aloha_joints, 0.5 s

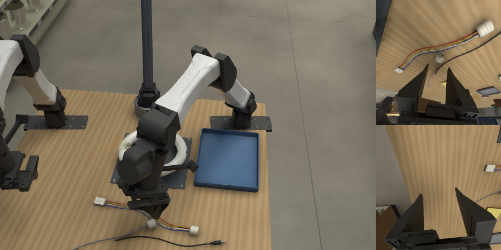R joints -1 30 70 85 87 0, 398 -296 113, -9 5 -99, 1 100 5, 75. L joints 33 42 61 61 82 -31, 463 40 61, 16 -26 -95, 90 43 3, 44. Camera 1159 113 933, -76 1 -65, 1 100 1
[0.573, 0.725, 1.066, 1.067, 1.438, -0.538, 0.59, -0.012, 0.522, 1.216, 1.492, 1.518, -0.008, 1.00]

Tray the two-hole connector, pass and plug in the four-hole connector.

[0.574, 0.788, 1.056, 1.044, 1.439, -0.538, 0.51, -0.012, 0.522, 1.216, 1.492, 1.518, -0.008, 1.00]
